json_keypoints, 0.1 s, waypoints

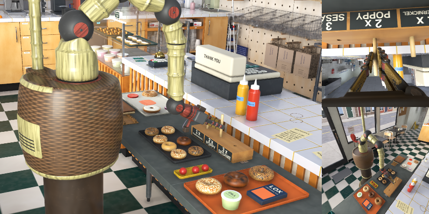R 684 -210 948, 84 -28 -47, 32 95 -1, 11. Base. Camera -839 -1325 1674, 67 67 -33, 71 -70 4
{"arm": {"points": [583.7, -175.7, 1004.2, 679.3, -224.6, 948.3, 689.3, -194.9, 948.1]}, "base": [0.0, 0.0, 0.000]}

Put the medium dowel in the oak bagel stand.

{"arm": {"points": [581.9, -175.8, 999.8, 679.0, -218.7, 942.8, 685.4, -199.5, 942.9]}, "base": [0.4, 0.4, 0.000]}
